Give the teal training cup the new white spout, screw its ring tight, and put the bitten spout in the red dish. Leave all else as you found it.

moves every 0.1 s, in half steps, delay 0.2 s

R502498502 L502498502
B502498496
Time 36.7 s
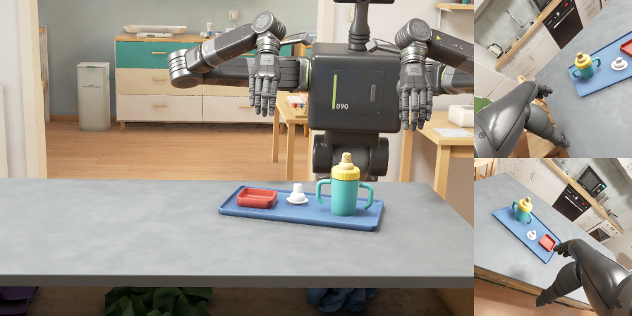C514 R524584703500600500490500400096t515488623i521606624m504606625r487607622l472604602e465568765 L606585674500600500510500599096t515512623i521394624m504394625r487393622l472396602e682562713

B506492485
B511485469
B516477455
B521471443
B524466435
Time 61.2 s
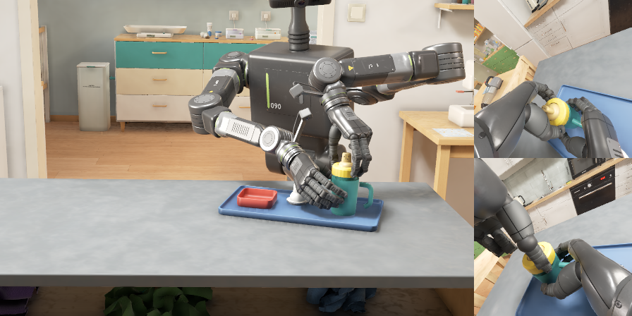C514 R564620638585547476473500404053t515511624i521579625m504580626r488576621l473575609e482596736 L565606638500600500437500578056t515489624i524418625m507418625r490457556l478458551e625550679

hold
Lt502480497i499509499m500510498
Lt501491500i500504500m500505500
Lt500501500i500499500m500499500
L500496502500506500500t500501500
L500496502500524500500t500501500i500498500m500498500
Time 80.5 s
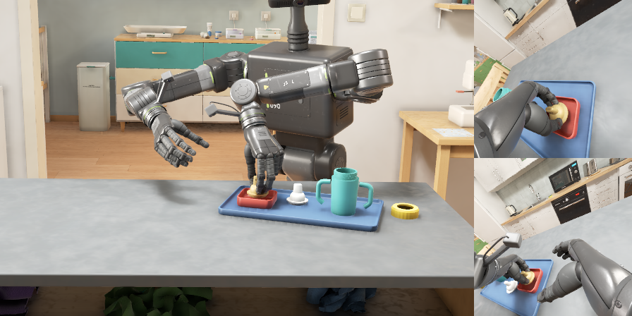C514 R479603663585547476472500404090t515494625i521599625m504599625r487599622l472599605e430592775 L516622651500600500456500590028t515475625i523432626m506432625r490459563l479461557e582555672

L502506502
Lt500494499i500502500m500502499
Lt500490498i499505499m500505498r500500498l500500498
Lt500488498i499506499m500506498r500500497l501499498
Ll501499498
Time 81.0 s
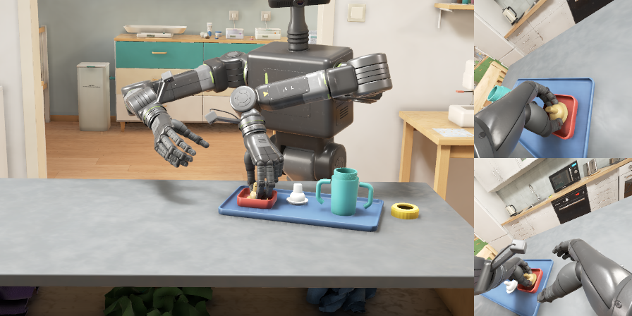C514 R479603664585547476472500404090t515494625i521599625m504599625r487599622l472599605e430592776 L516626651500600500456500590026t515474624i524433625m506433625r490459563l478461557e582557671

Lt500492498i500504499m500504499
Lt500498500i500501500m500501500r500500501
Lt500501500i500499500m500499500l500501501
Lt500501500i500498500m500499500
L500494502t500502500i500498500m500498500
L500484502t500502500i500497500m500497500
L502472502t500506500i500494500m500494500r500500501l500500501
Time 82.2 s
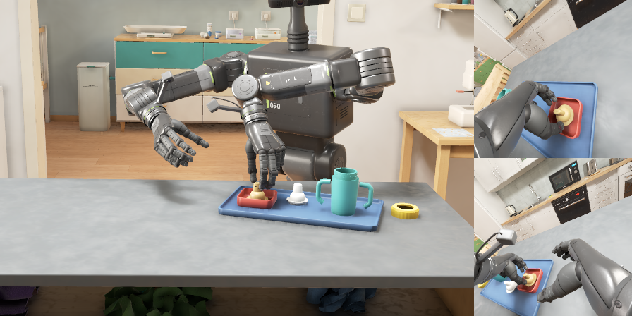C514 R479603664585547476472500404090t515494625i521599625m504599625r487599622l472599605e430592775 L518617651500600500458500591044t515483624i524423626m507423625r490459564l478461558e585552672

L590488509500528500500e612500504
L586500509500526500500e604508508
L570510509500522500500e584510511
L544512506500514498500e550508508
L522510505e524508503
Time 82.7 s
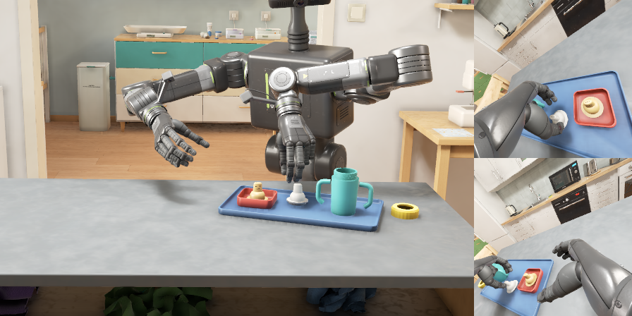C514 R479603664585547476472500404090t515494625i521599625m504599625r487599622l472599605e430592775 L537615653499600499478500597045t515483624i524423626m507423625r490459566l478461559e610552673

hold
L502502504500500500500
hold
L500498502
hold
L500502502t500504500i500496500m500496500
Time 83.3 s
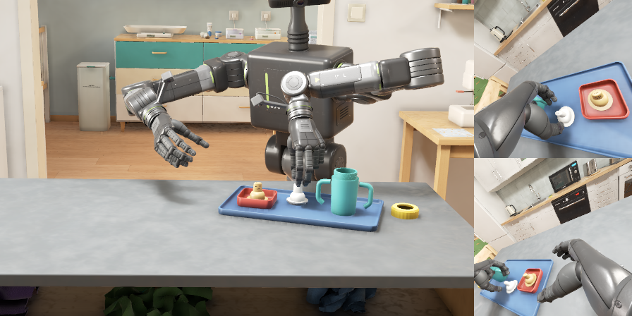C514 R479603663585547476472500404090t515494625i521599625m504599625r487599622l472599605e430592775 L540617653500600500481500598045t515483624i524423626m507423625r490459566l478461559e613553674

L500508502
L500520502
L500530502
L500536502t500501500i500499500
L500534502
L500526502
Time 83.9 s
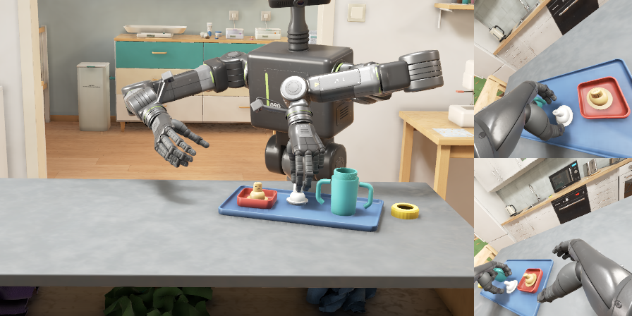C514 R479603663585547476472500404090t515494625i521599625m504599625r487599622l472599605e430592775 L540621653500600500481500598053t515487624i524419626m507419625r490459566l478461559e612555673

L500516502
L500506502
L500502502
hold
hold
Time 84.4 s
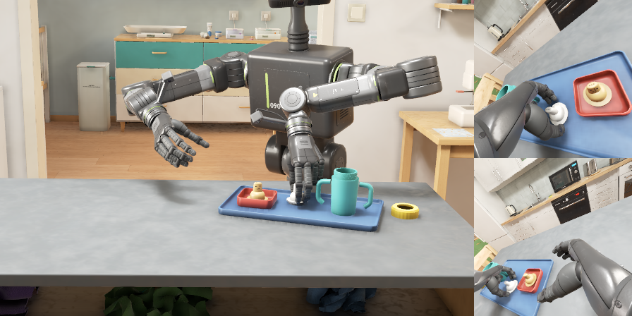C514 R479603663585547476472500404090t515494625i521599625m504599625r487599622l472599605e430592775 L540627653500600500481500598054t515487625i524419626m507419625r490459566l478461559e611558672

hold
Lt500494500i500506500m500506500
Lt500489500i500511500m500512500
Lt500488500i500512500m500512500
Lt500496499i500503499m500502499
Lt502482496i499509498m499509497r500500498l501500499
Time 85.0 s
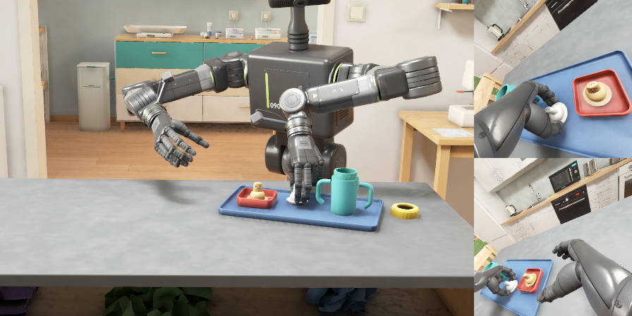C514 R479603663585547476472500404090t515494625i521599625m504599625r487599622l472599605e430592775 L540627653500600500480500598038t515480625i524427626m507427626r490459566l478461559e611558672

Lt503468488i498516495m499516494r500500497l501500497
Lt504462483i498521493m499520492
L500496502t503466486i498518495m500518493r500500497l501500497
L500492502t503471488i498516495m500517493r500500497
L500486502t503476492i497513497m500514495l500500498
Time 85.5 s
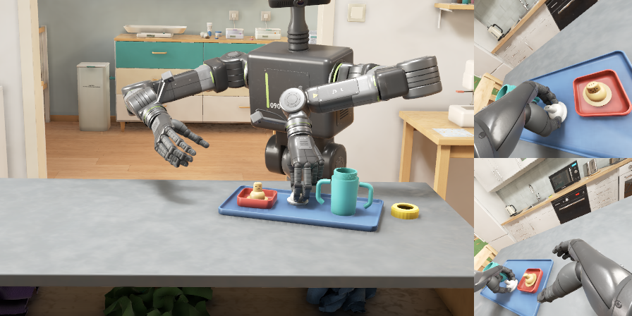C514 R479603663585547476472500404090t515494625i521599625m504599625r487599622l472599605e430592775 L540627653500600500480500598023t515471623i525433625m506431625r490459562l479461556e611558672

L500470502t502483495i498509498m500511497r500500497l500500498
L502450502t501489497i498506498m500508497l500500498e506476506
L500426502t501493498i499505499m500505498r500499497l500499498e512466510
L502410502t501495499i499503499m500504498l500499498e509458514
L508404496t501496499i499502500m500503499
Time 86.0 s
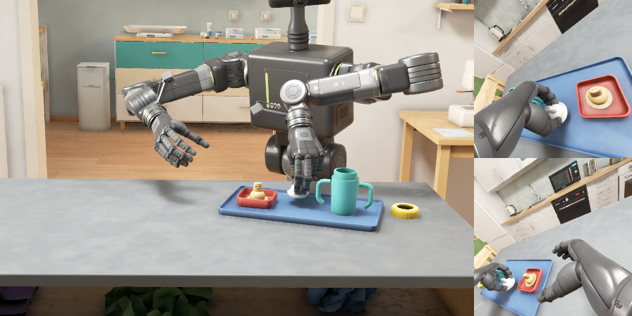C514 R479603663585547476472500404090t515494625i521599625m504599625r487599622l472599605e430592775 L540620653500600500481500598025t515473624i524433625m506432625r491459558l479461553e612556673

L522408489t500493499i499503500m500504499r499499499l500499499
L545426476t500490498i499504499
L569450463m500505499r499499499
L586470449t500492498r500499499l500499500
L590482445m500504498e579524529
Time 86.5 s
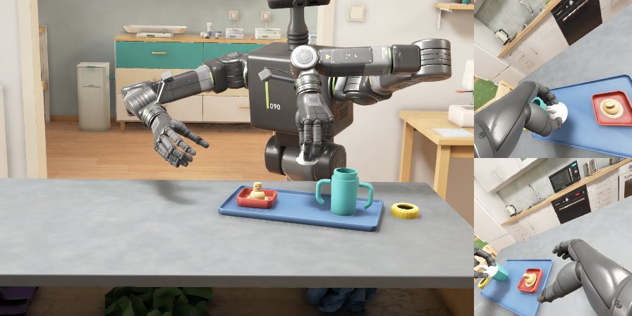C514 R479603664585547476472500404090t515494625i521599625m504599625r487599622l472599605e430592775 L548599648500600500481500598026t515473624i523433625m506432625r490458556l478459551e623550678

L580494453t500493498i500503499
L559502468
L533510483t501491498i500504499
L512510494t501488497i499505499m500506498
L502506500t501486497i499506499m500507498
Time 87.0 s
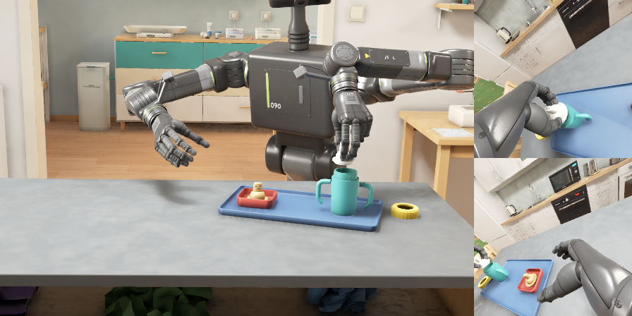C514 R479603663585547476472500404090t515494625i521599625m504599625r487599622l472599605e430592775 L565598638500600500481500598026t515473624i524433625m506432624r490457556l478458551e637555684

hold
Li499507499m500508498
Lt501489497
Lt500491498i499505499m500506499
Lt500494499i499504499m500505499
Lt500496499i499502499m500503499
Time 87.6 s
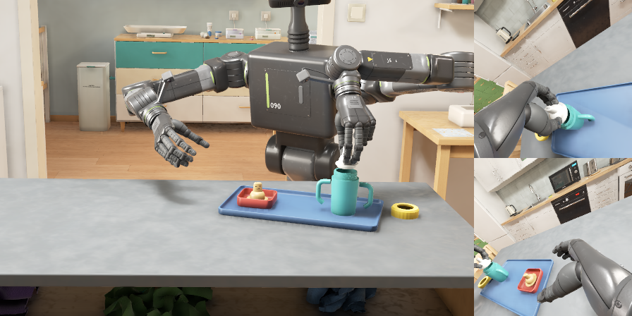C514 R479603663585547476472500404090t515494625i521599625m504599625r487599622l472599605e430592775 L565599638500600500481500598025t515473624i524433625m506432625r490457556l478458551e637556684

L498498504t500497499i499501499m500502499r500500501l501501501
Lt500498499r500501503l501501502
Lt500496499i500501500r500501503l501501503
Lt501492499i500503500m500503499
Lt501487497i500505499m500505498l501500500
